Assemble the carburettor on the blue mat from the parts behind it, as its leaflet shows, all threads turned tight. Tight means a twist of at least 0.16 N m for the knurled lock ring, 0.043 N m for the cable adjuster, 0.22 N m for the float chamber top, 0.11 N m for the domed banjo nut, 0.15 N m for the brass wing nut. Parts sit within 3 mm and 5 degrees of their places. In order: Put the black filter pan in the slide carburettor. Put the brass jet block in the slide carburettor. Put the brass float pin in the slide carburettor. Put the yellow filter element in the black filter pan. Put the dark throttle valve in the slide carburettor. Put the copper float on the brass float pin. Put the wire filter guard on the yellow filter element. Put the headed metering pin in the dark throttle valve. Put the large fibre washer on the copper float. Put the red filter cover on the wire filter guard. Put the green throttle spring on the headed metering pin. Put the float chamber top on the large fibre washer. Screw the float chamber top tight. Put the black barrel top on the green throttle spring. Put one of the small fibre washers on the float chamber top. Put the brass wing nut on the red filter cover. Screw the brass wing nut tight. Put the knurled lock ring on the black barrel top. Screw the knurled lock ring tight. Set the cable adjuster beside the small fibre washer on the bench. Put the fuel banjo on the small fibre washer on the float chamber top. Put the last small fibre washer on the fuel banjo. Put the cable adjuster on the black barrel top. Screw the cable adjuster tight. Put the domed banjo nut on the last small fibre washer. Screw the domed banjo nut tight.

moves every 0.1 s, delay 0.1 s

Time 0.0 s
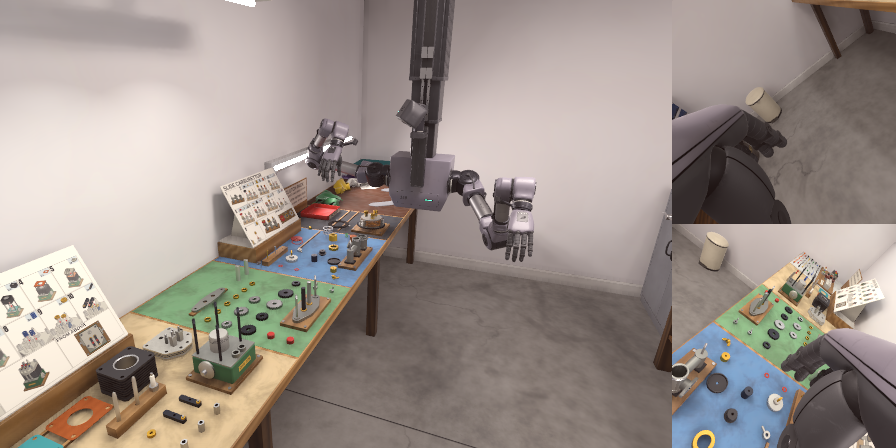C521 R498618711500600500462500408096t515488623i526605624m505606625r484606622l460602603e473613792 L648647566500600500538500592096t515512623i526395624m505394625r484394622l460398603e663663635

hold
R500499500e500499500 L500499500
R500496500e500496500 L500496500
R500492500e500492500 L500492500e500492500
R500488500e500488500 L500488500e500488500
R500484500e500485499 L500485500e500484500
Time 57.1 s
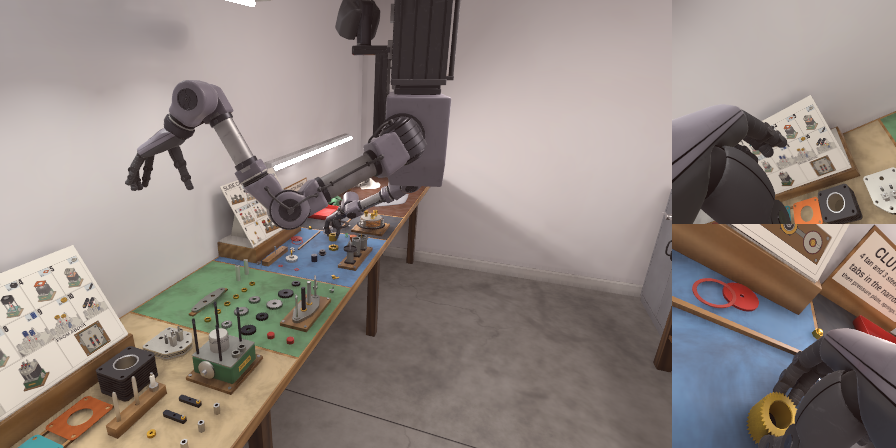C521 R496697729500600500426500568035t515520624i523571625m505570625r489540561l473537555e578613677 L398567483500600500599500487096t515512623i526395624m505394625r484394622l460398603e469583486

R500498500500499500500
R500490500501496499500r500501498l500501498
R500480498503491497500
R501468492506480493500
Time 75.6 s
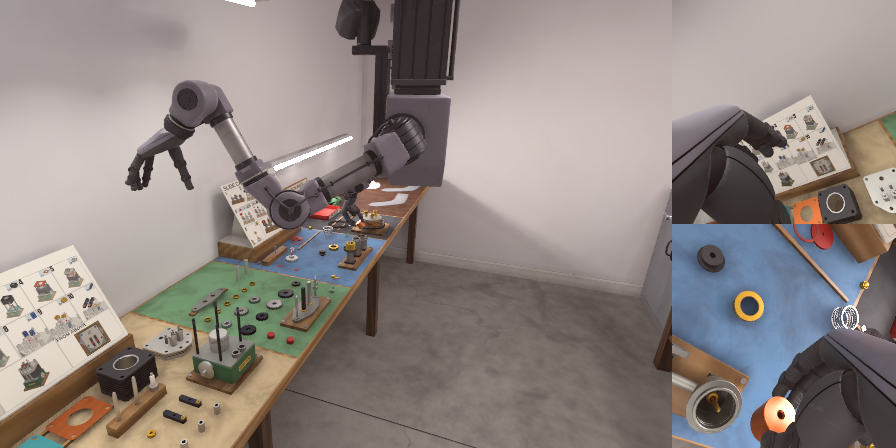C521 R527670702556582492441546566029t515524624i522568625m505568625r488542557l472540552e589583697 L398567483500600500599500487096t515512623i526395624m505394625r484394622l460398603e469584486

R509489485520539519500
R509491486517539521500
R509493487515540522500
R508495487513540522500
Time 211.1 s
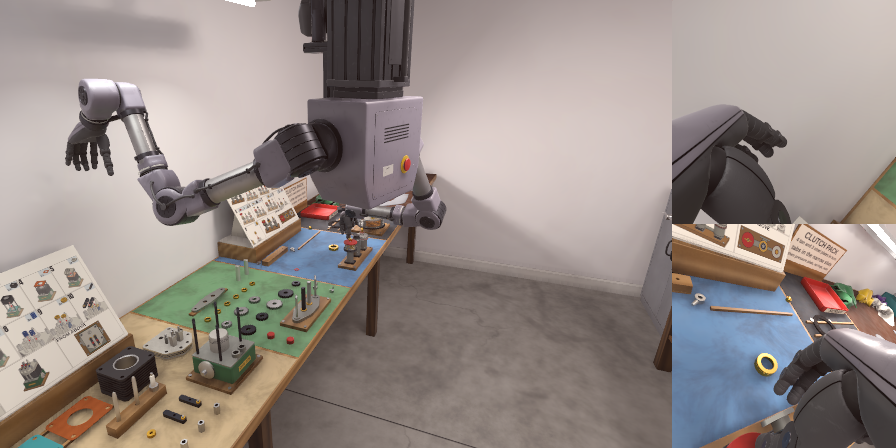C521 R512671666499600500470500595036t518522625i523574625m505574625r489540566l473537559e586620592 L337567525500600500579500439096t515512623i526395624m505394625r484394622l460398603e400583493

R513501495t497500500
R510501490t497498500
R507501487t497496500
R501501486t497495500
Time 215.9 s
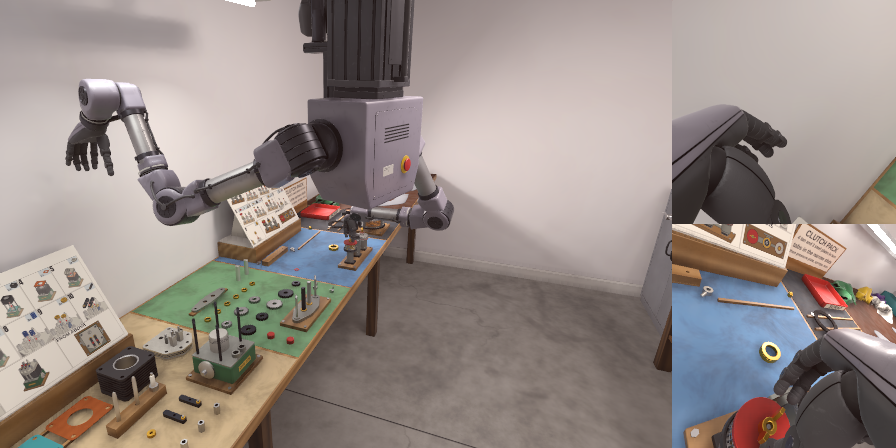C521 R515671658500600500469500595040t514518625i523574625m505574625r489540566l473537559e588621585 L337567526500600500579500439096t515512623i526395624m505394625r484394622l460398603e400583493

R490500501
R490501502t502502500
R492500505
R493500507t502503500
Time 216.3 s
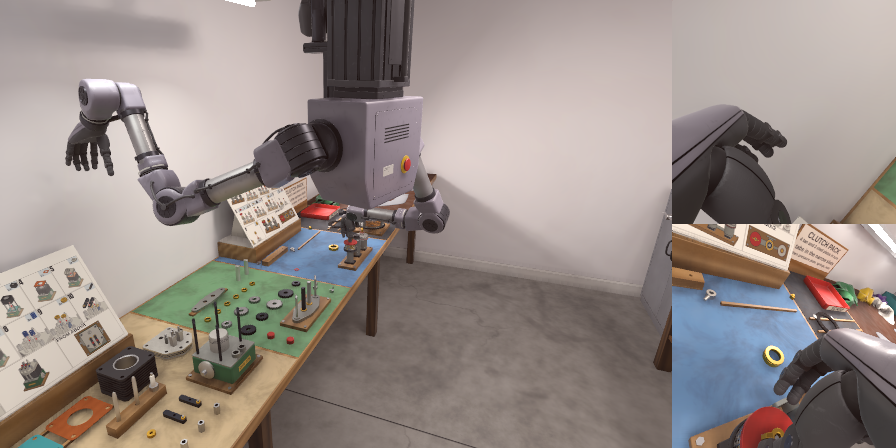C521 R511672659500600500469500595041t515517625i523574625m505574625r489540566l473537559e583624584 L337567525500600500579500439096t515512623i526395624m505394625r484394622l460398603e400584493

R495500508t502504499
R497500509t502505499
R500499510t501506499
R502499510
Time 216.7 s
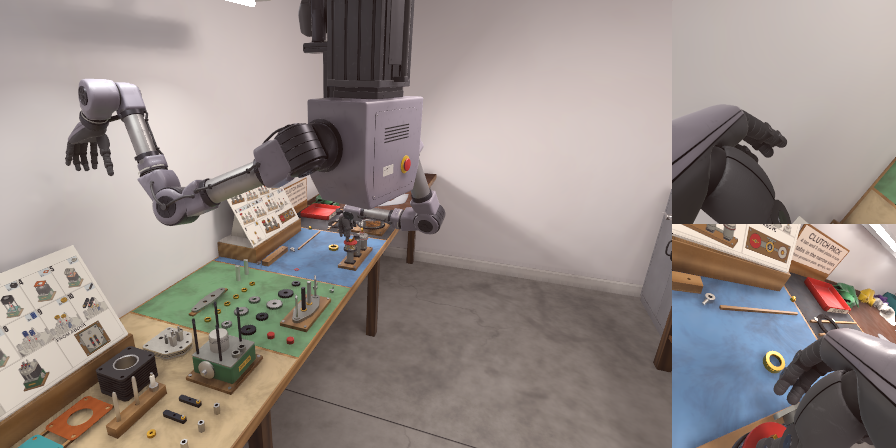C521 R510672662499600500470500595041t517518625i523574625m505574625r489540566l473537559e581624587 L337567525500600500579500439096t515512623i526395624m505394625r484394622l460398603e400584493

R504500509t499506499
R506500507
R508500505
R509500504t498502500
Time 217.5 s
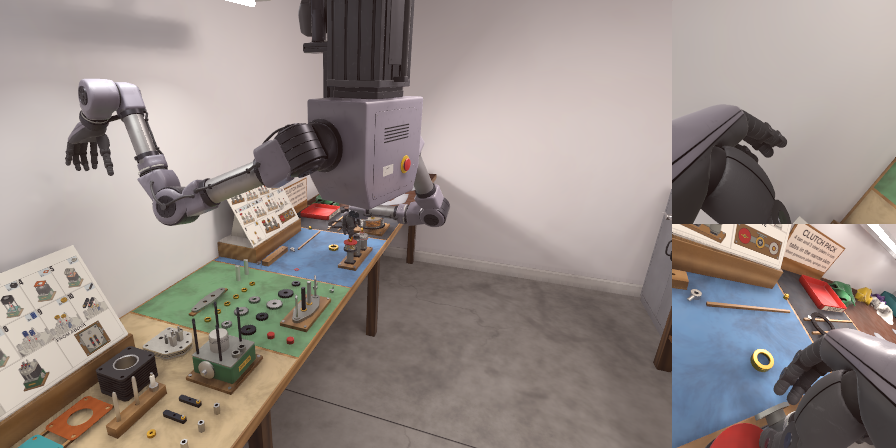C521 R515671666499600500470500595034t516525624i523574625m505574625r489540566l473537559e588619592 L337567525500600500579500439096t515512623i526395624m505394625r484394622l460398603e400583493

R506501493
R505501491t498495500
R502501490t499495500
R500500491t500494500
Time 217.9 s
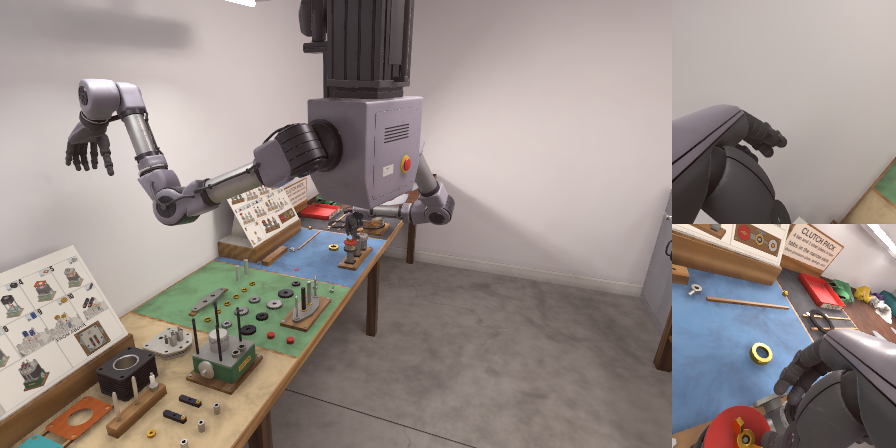C521 R518672663500600500470500595036t514523624i523574625m505574625r489540566l473537559e591618590 L337567526500600500579500439096t515512623i526395624m505394625r484394622l460398603e400583493

R498500491
R495500492
R492500493t501496501
R492500495t502497501
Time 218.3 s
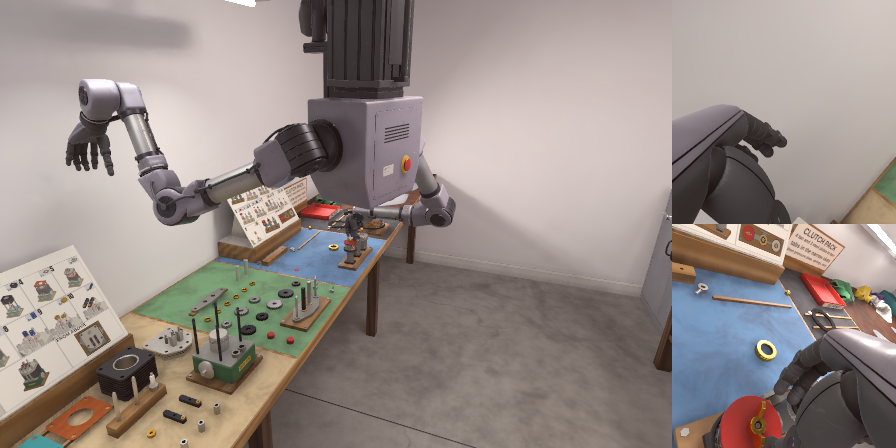C521 R516672660500600500470500595039t513520624i523574625m505574625r489540566l473537559e589620586 L337567526500600500579500439096t515512623i526395624m505394625r484394622l460398603e400584493

R493500497t503497501
R494500499t504498500
R494500501t505498500
R493500501
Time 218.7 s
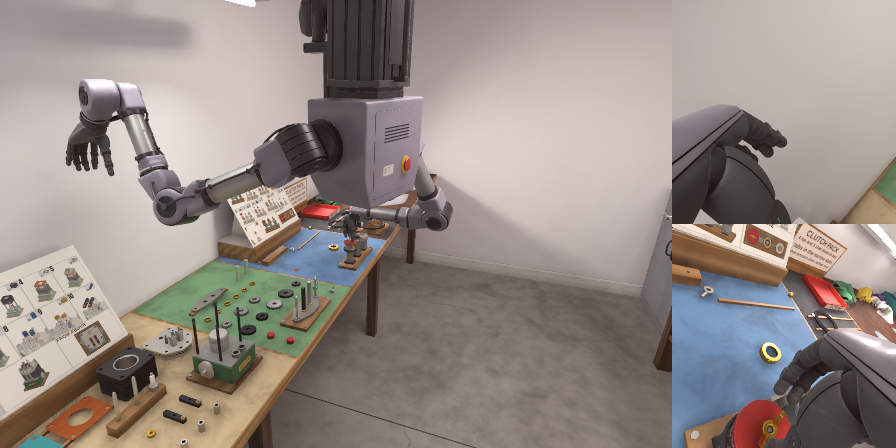C521 R514672659500600500469500595040t512518624i523574625m505574625r489540566l473537559e586622585 L337567526500600500579500439096t515512623i526395624m505394625r484394622l460398603e400584493

R493500501t506500500
R493500501t507502500
Rt508504500
Rt509505500
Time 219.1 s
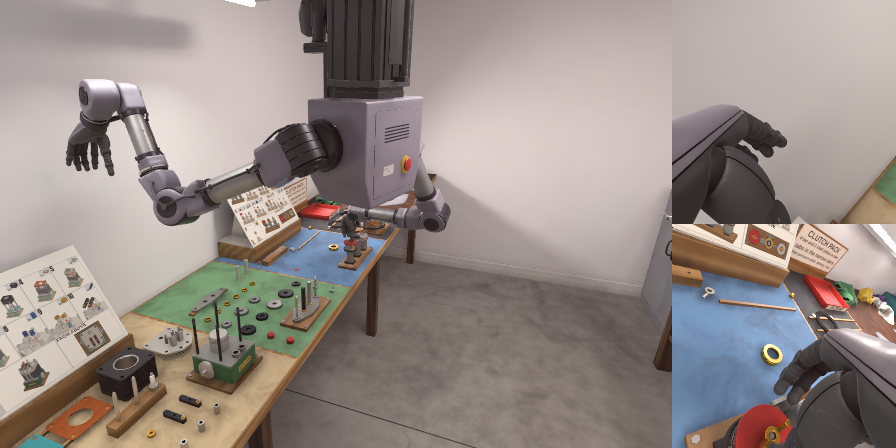C521 R513672659500600500469500595043t511515624i523574625m505574625r489540566l473537559e585623585 L337567526500600500579500439096t515512623i526395624m505394625r484394622l460398603e400584493

Rt510506500
Rt510507500
Rt511508500
R497499499t511509500
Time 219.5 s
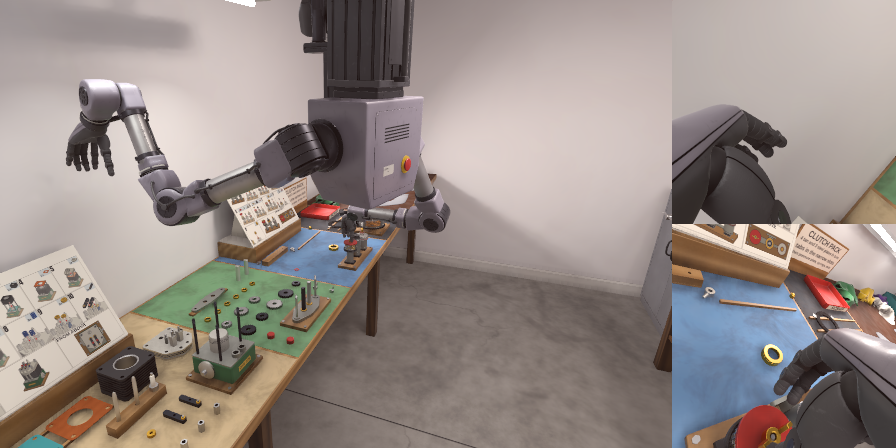C521 R513672659500600500469500595043t512516624i523574625m505574625r489540566l473537559e585623585 L337567526500600500579500439096t515512623i526395624m505394625r484394622l460398603e400583493

R498499497t511509500
R499500497t511509500
R498499497
R498493498
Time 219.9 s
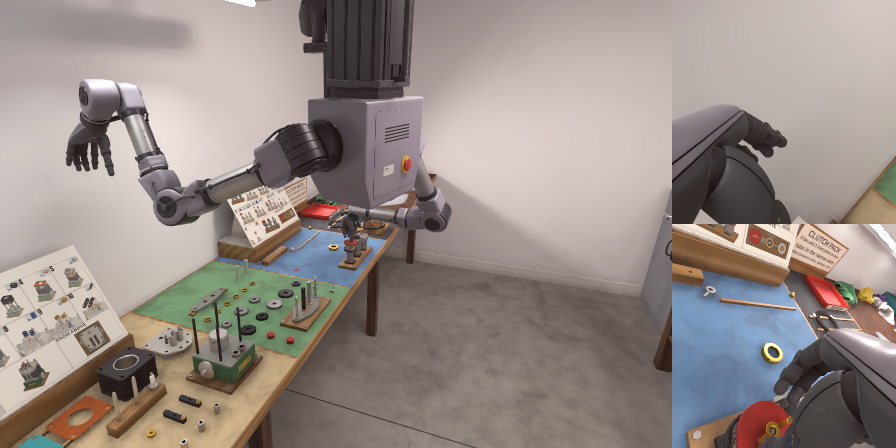C521 R514672658500600500469500595038t515521625i523574625m505574625r489540566l473537559e586622584 L337567526500600500579500439096t515512623i526395624m505394625r484394622l460398603e400583493

R496486499t509505499
R496485500
R495487502t506505498
R495491510500498500500t499497500i500503500m500503500
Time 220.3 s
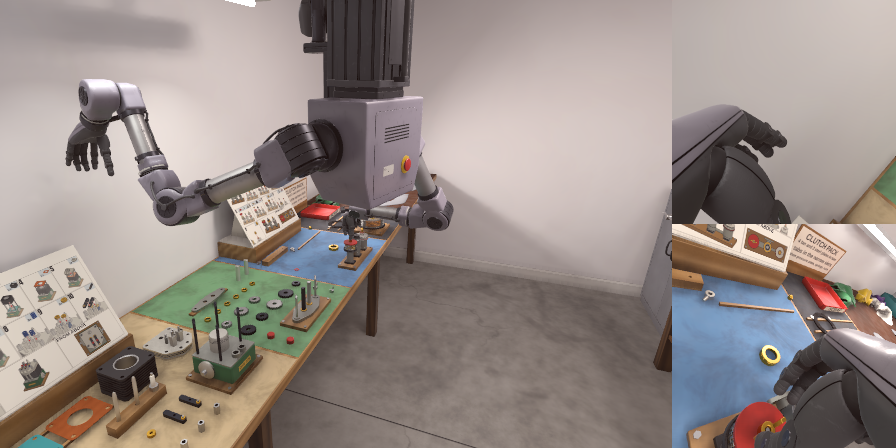C521 R513667658499600500469500595034t523525624i523574625m505574625r489540566l473537559e588621586 L337567525500600500580500439096t515512623i526395624m505394625r484394622l460398603e400583493

R493492520500494500500t493489500i501506500m500507500
R487496534500490500500t492485501i501509500m500510500
R483502545500487500500t494488500i501508500m500508500
R479509553500484500500
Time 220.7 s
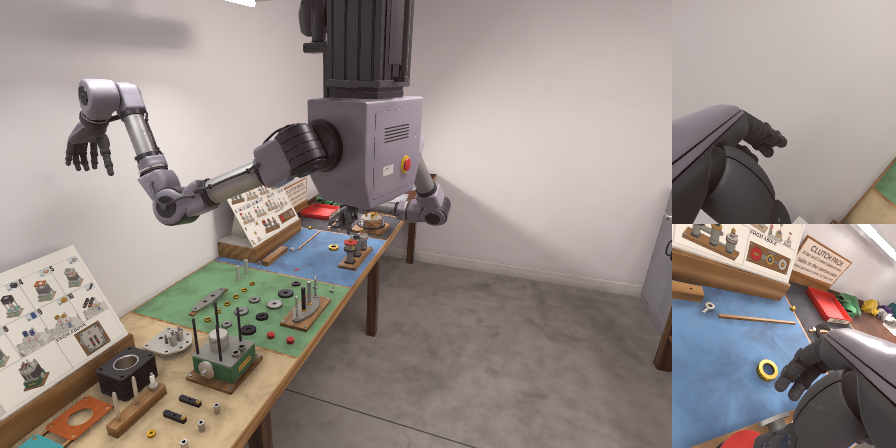C521 R509665668500600500459500591053t517514625i524581625m505582625r489540566l473537559e584618599 L337567525500600500580500439096t515512623i526395624m505394625r484394622l460398603e400584493

R479517554500483500500t499497500
R480527551501483500500i500501500
R482535547501484501500
R485544537501487501500
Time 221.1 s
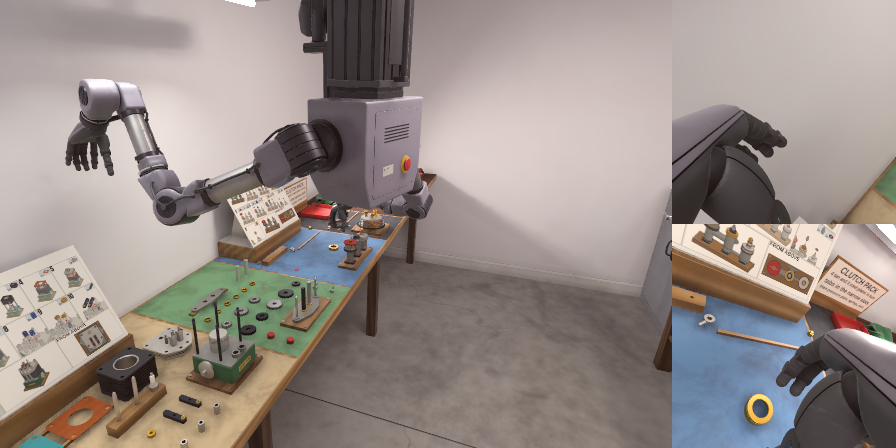C521 R501674691500600499438500578061t515509624i524584625m505584625r489540566l473537559e567620612 L337567526500600500579500439096t515512623i526395624m505394625r484394622l460398603e400584493

R489549527501489500500
R494544513501492500500
R497532505501495500500
R500519500
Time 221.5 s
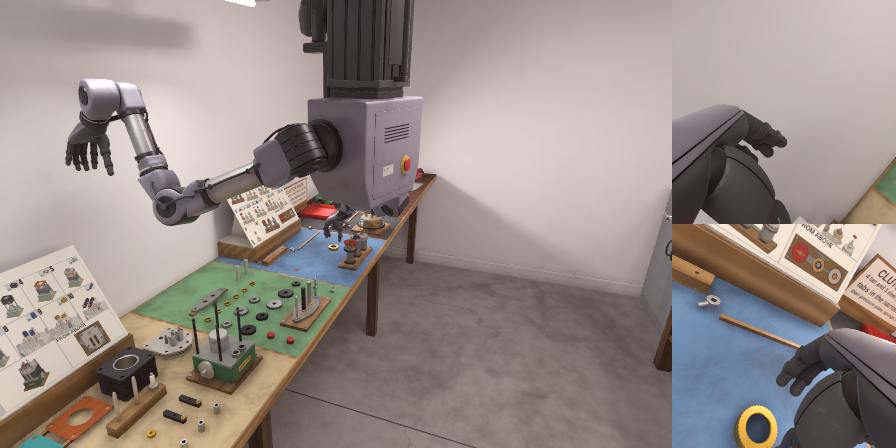C521 R497692701499600500427500568061t515509625i524585625m505584625r489540566l473537559e551619617 L337567526500600500579500439096t515512623i526395624m505394625r484394622l460398603e400584493

hold
hold
hold
R500508500500499500500
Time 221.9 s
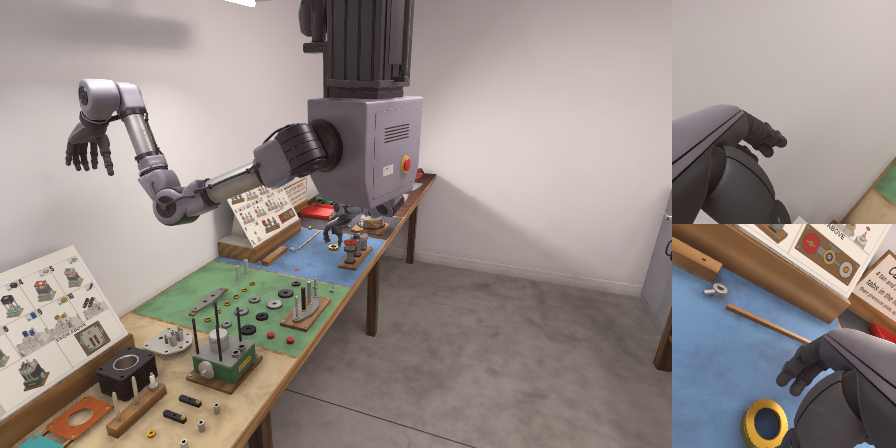C521 R497695701500600500426500568061t515509625i524585625m505584625r489540566l473537559e549619617 L337567526500600500579500439096t515512623i526395624m505394625r484394622l460398603e400584493

R500515501
R499515500
R500510500500500499500
hold
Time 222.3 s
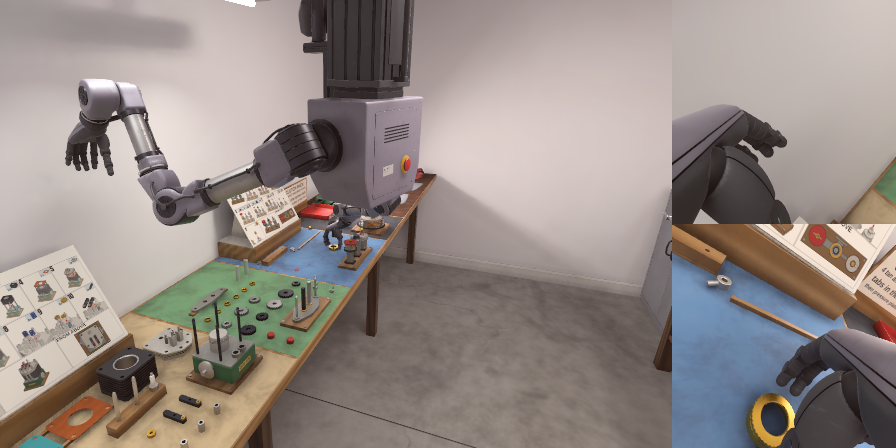C521 R497700701500600500426500567061t515509625i524585625m505584625r489540566l473537559e545619619 L337567525500600500579500439096t515512623i526395624m505394625r484394622l460398603e400583493

R500501500
hold
Rt500502500i500498500m500498500
Rt500505500i500495500m500495500
hold
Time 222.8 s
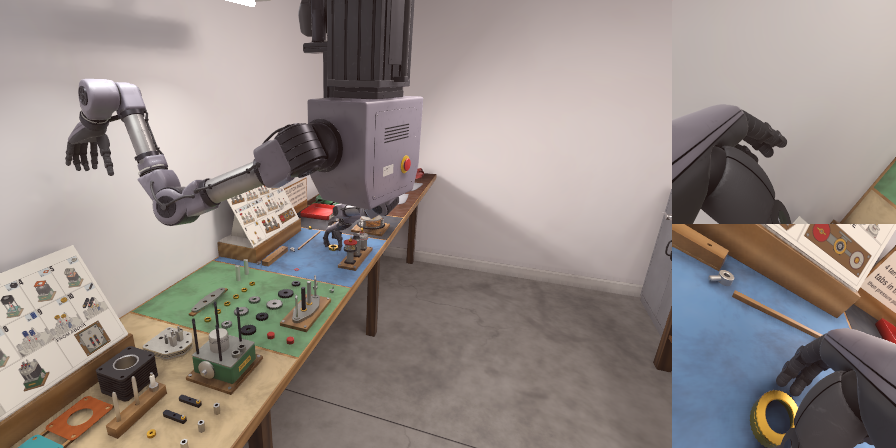C521 R497701701500600500426500567059t515510625i524584625m505584625r489540566l473537559e545619619 L337567526500600500579500439096t515512623i526395624m505394625r484394622l460398603e400583493

Rt500504500i500495500m500495500
Rt500504500i500495500m500495500
Rt500504500i500495500m500495500
Rt500504500i500495500m500495500
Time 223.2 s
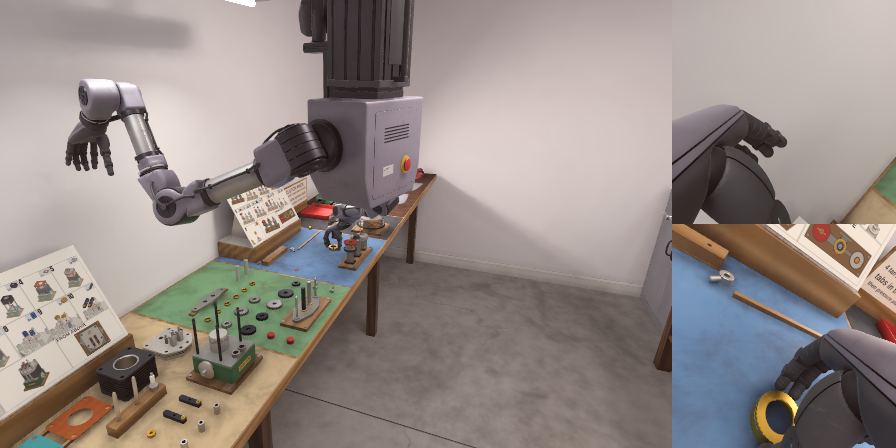C521 R497701701500600500426500567048t515514625i523578625m505577625r489540566l473537559e545619618 L337567525500600500579500439096t515512623i526395624m505394625r484394622l460398603e400583493

Rt500504500i500495500m500495500
Rt500499500i499495500m500500501
Rt500503500i500499500m500499500
Rt501509499i500497499m500497499r500500499l500500499
Rt501516498i500495499m500494498r500500497l500500497
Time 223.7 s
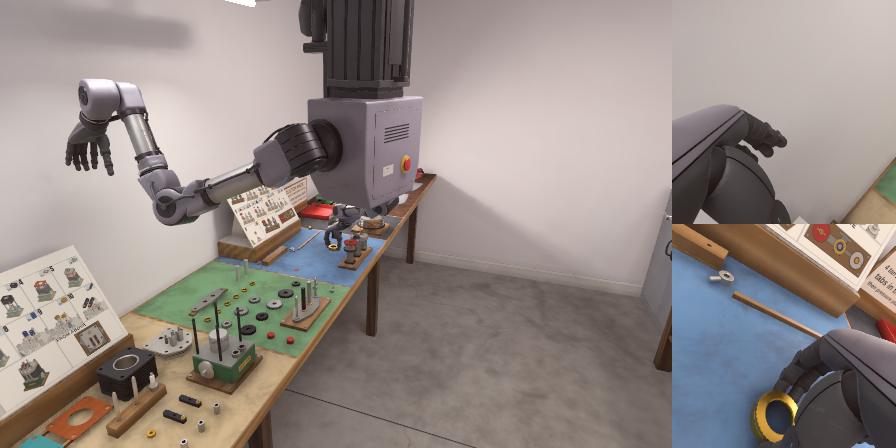C521 R497701701500600500426500567043t515516625i523574626m505574625r489540565l473537559e545619618 L337567525500600500579500439096t515512623i526395624m505394625r484394622l460398603e400583493

Rt501516497i500493499
Rt501516497i499492499m500492498r500500497
Rr500500497l500500498
Rl500500498
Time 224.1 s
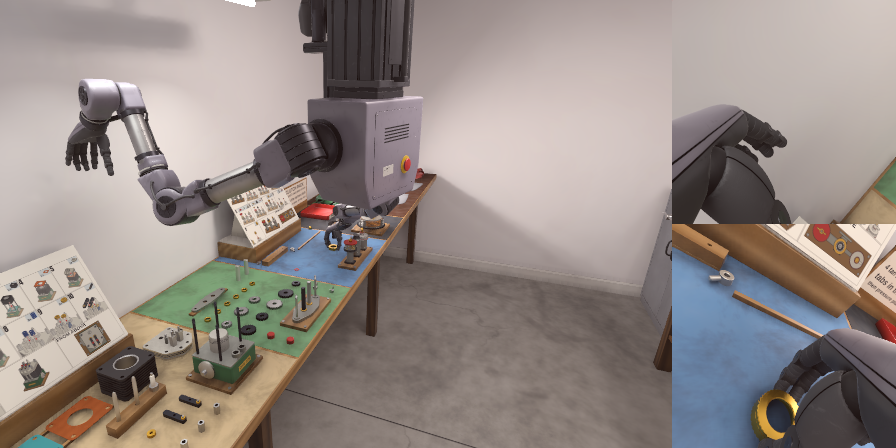C521 R497701701500600500426500567041t515518624i523574625m505573625r489540562l473537556e545619618 L337567525500600500579500439096t515512623i526395624m505394625r484394622l460398603e400584493

Rr500500497l500500498
R500499500r500501497l500501498
R500492500500498500500
R501481500500495500500
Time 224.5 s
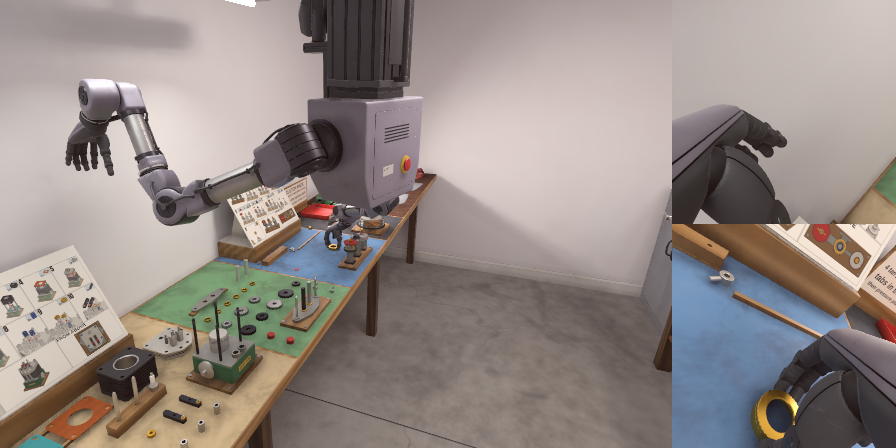C521 R497700701500600500425500566041t515518624i523574626m505573625r488541558l473538553e546619618 L337567525500600500579500439096t515512623i526395624m505394625r484394622l460398603e400584493

R504469498500489500500r500501498l500501498
R508460493500483500500
R516454485500474500500
R524452476499465500500r500502499l500501499
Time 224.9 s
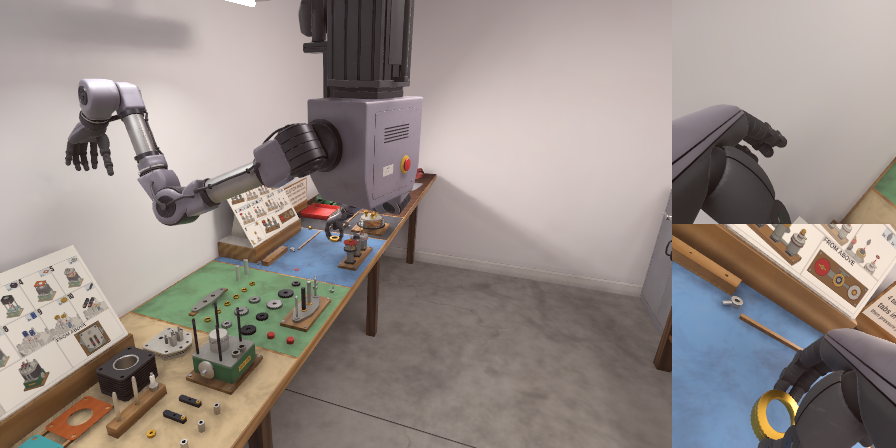C521 R501684698501600501411500546041t515518624i523574626m505573625r488542556l472539552e562616620 L337567525500600500579500439096t515512623i526395624m505394625r484394622l460398603e400583493

R531460468499459500500
R535470463499456501500
R537481461498456501500
R536489464498459500500
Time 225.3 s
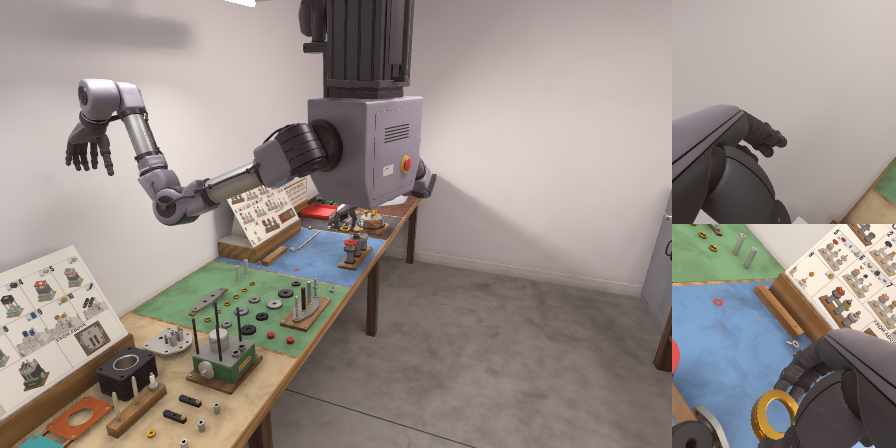C521 R515671683501600501401501486041t515518624i523574626m505573625r488543555l472540551e584600626 L337567525500600500579500439096t515512623i526395624m505394625r484394622l460398603e400583493

R527497473498469500500
R517503482498479501500
R509503491499489501500
hold
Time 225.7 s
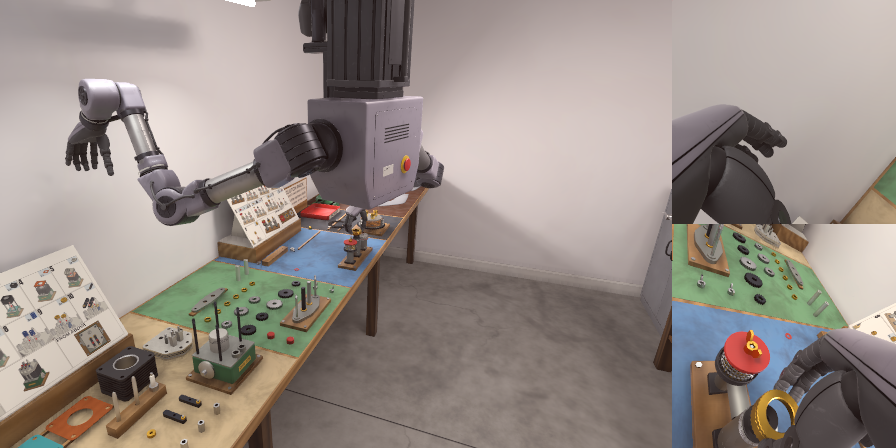C521 R523671674499600500411500454041t515518624i523574626m505573625r488543555l472540551e588595628 L337567525500600500579500439096t515512623i526395624m505394625r484394622l460398603e400583493

hold
hold
R500504499502500501500
R500508498504500502500
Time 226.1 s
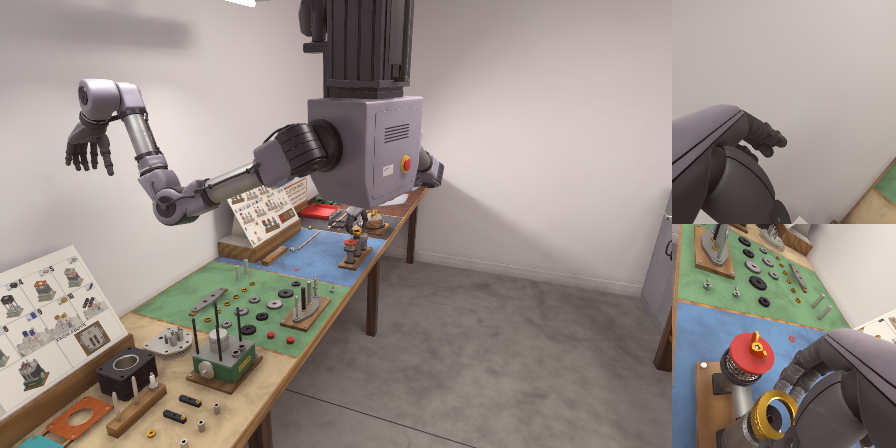C521 R523671674499600501412500453041t515518624i523574626m505573625r488543555l472540551e589595627 L337567526500600500579500439096t515512623i526395624m505394625r484394622l460398603e400583493

R500509497505500502500
R500507498505500502500
R501505499503500502500
R500503500
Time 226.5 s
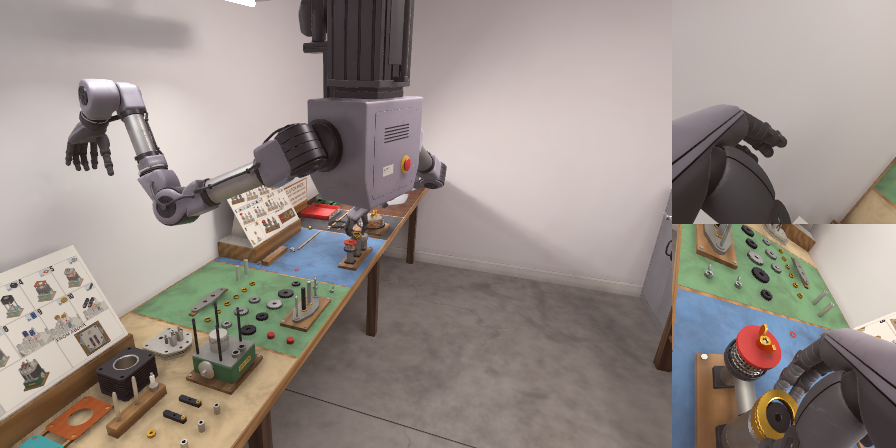C521 R523675674496600508412500453041t515518624i523574626m505573625r488543555l472540551e591595626 L337567525500600500579500439096t515512623i526395624m505394625r484394622l460398603e400583493

hold
R499501501
R499500503499500499500
R499500503498500499500
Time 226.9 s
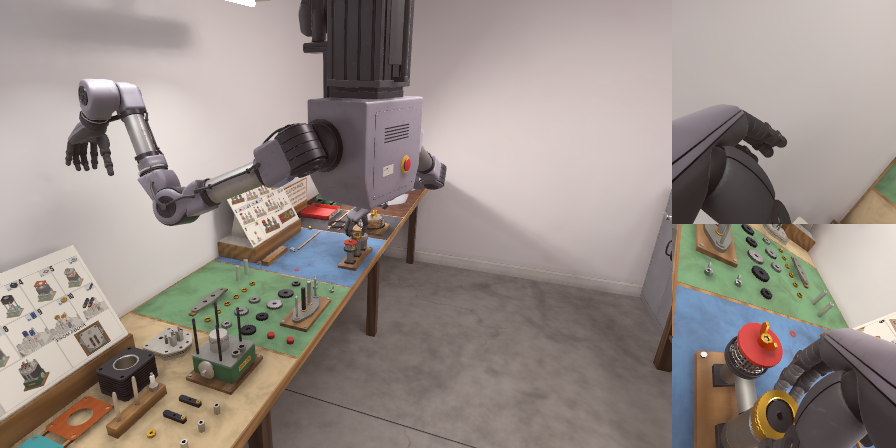C521 R523675674496600507412500453041t515518624i523574626m505573625r488543555l472540551e590596625 L337567525500600500579500439096t515512623i526395624m505394625r484394622l460398603e400583493

R499501503496500498500
R499501502494500496500
R499501501495500497500
R500501500
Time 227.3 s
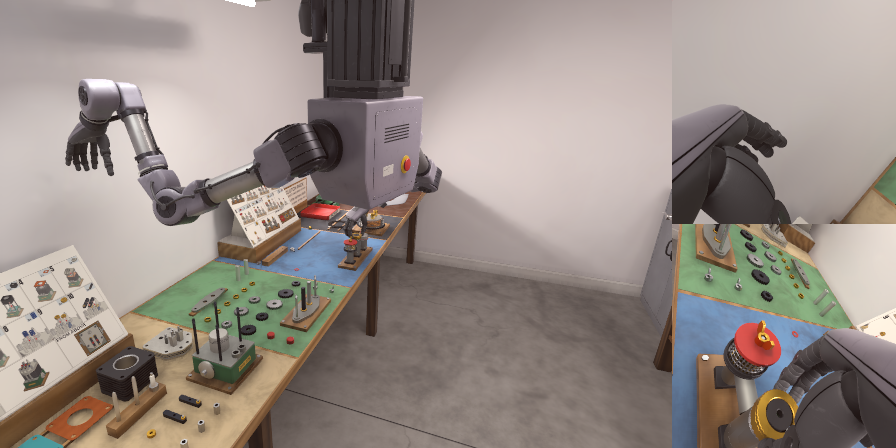C521 R523676674500600500412500453041t515518624i523574626m505573625r488543555l472540551e585600626 L337567525500600500579500439096t515512623i526395624m505394625r484394622l460398603e400584493

R501502499
R500502499
R500502499
R500502500
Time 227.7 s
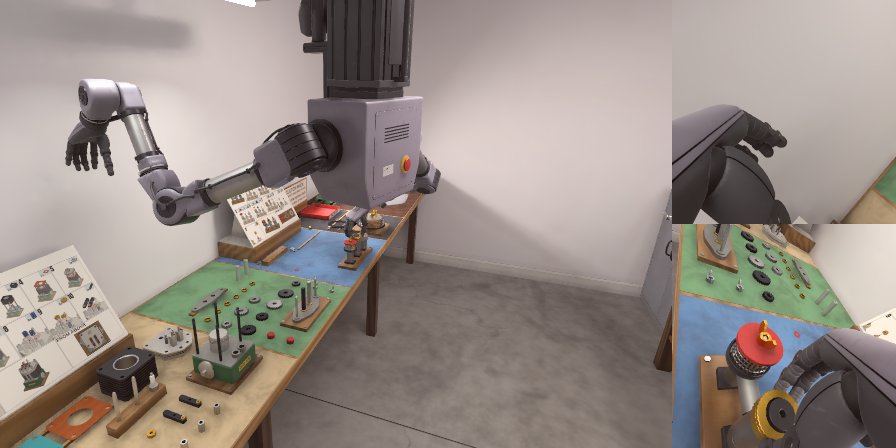C521 R523677674500600500412500453041t515518624i523574626m505574625r488543555l472540551e585600626 L337567525500600500579500439096t515512623i526395624m505394625r484394622l460398603e400584493

hold
R500501500
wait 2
R500501500500522500500
R501502501500542499500
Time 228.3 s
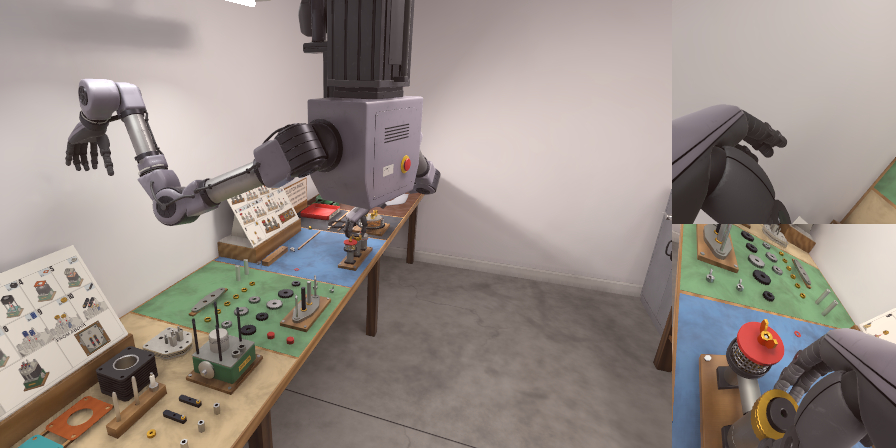C521 R523677674500600500410500457041t515517624i523574626m505573625r488543555l472540551e588599625 L337567525500600500579500439096t515512623i526395624m505394625r484394622l460398603e400583493

R501502500500546499500
R501501500501542500500
R501501500501539501500
R500502500501540501500
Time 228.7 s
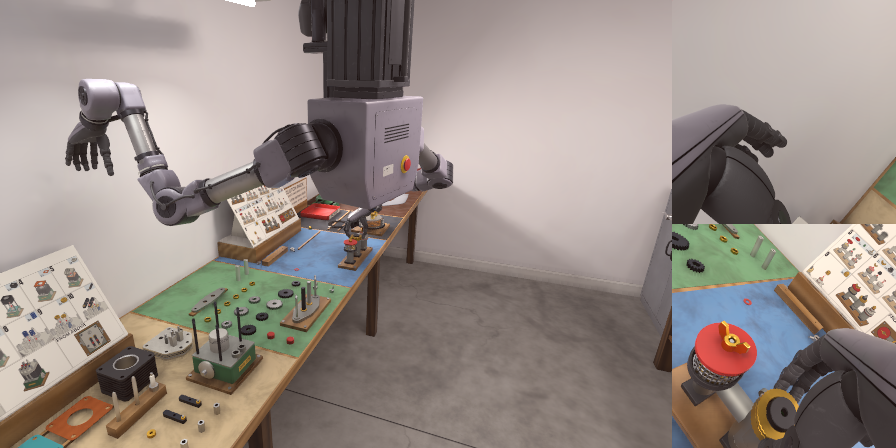C521 R523677674501600500402501519041t515518624i523574626m505573625r488543555l472540551e599594619 L337567525500600500579500439096t515512623i526395624m505394625r484394622l460398603e400584493

R500501500500540500500
R500501499500542500500
R500502499501547500500
R499502500501551500500
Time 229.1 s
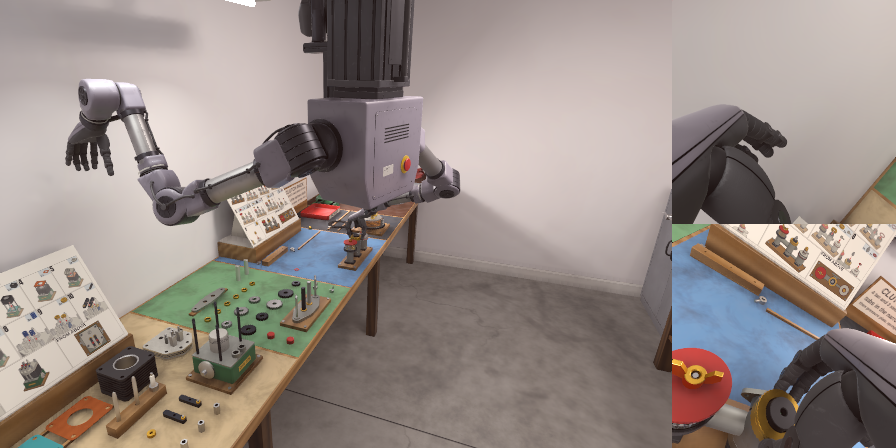C521 R523677674500600499430501572041t515518624i523574626m505573625r488543555l472540551e598606605 L337567526500600500579500439096t515512623i526395624m505394625r484394622l460398603e400584493

R499501500501552500500
R500501500501554499500
R500502500500553499500
R499501500500553500500
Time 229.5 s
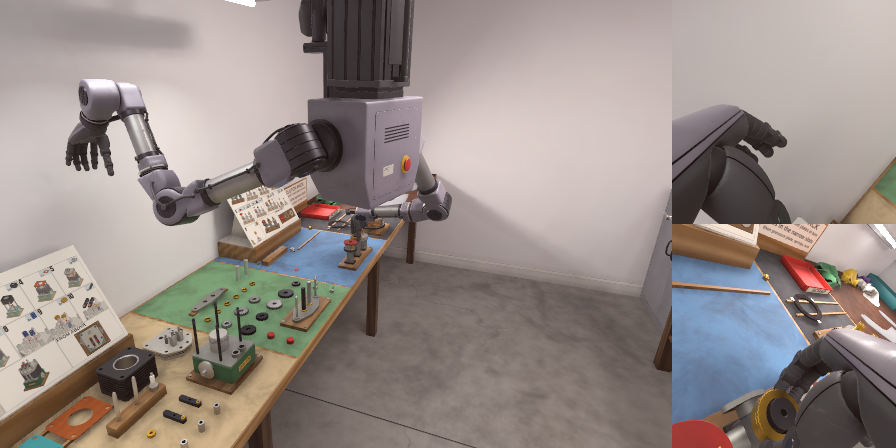C521 R523677674500600500499500600041t514517624i523573625m505573625r488543555l472540551e581622594 L337567525500600500579500439096t515512623i526395624m505394625r484394622l460398603e400584493

R499501500500552499500
R499502500500553499500t504516498
R499501500500554499500
R499501500500553499500
